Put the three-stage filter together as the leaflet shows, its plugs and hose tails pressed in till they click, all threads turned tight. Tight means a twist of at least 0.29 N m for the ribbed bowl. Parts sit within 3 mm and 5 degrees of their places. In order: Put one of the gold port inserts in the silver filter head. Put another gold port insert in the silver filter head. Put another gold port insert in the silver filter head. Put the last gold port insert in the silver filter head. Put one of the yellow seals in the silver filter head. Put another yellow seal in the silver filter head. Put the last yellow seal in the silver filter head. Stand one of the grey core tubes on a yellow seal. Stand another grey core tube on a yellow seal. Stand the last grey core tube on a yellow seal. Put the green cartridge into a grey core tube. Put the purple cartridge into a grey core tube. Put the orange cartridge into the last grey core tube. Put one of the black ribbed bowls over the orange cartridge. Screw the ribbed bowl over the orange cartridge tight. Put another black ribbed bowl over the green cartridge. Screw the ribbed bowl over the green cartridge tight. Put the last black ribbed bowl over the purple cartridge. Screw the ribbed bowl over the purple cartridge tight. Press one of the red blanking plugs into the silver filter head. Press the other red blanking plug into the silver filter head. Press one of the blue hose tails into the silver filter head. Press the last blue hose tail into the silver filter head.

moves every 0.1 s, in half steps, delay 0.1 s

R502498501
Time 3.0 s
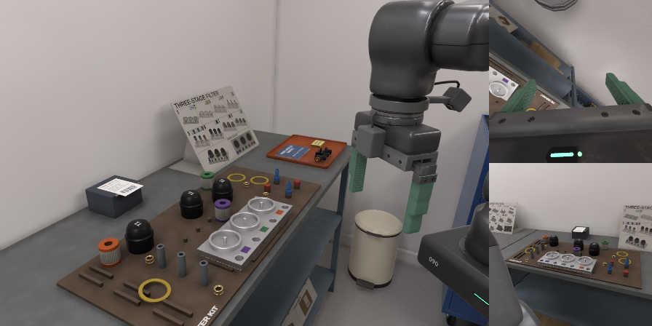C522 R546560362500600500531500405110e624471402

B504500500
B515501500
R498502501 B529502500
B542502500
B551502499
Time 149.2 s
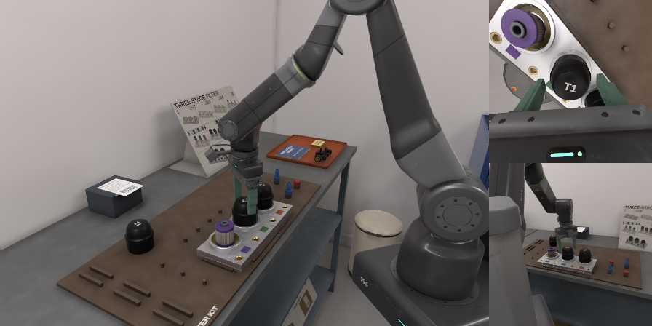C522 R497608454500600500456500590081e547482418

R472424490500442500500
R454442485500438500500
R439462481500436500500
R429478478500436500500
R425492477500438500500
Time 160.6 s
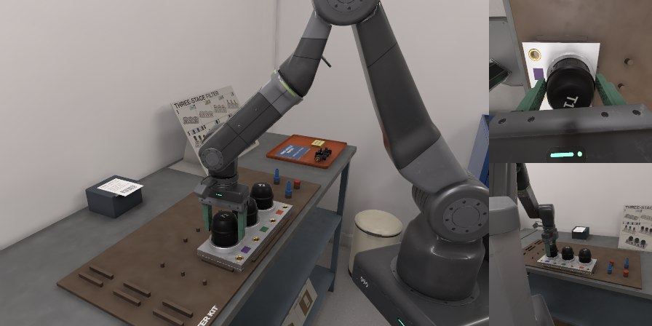C522 R485617432500600500405500530078e537486408

R502498499500392500500
R502498499500392500500
R502498499500392500500
R502498501500392500500
R502498501500390500500
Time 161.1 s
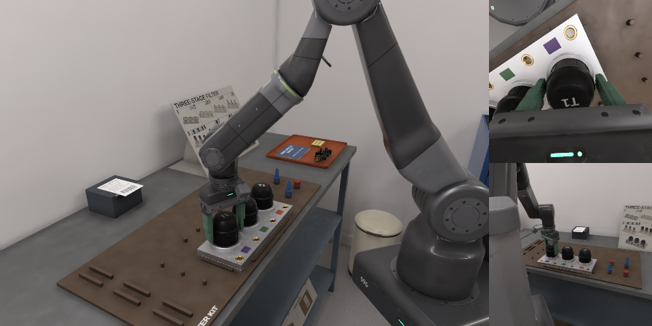C522 R485617432500600500426500433078e538486408

R502498499500390500500
R502498499500392500500
R502500499500392500500
R502500499500392500500
R502498501502392501500
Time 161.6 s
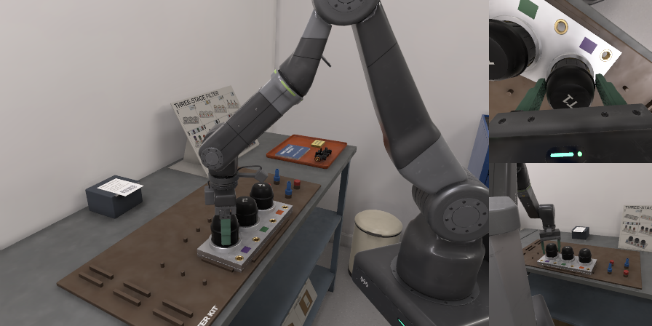C522 R485617432500600500521500402078e537486408

R502498501502392501500
R502498499500392500500
R502498499500392500500
R502498499500392500500
R502498499500392500500
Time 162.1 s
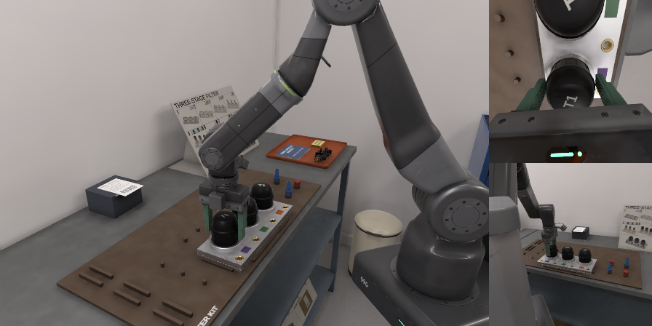C522 R485617432500600500595500468078e537486408

R501498498500398500500
R500500500500436500500
R502500501
hold
R502498499499500502481
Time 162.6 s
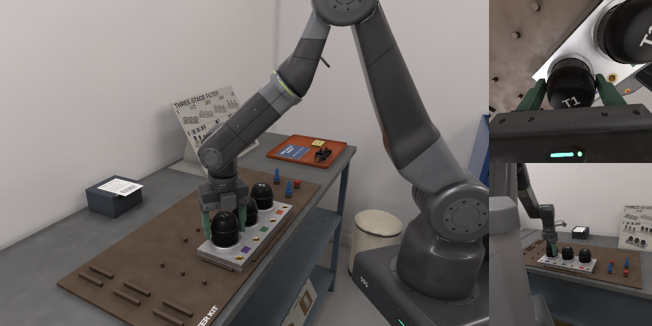C522 R485618432501600500593500537078e537486408

hold
hold
hold
hold
R502498499
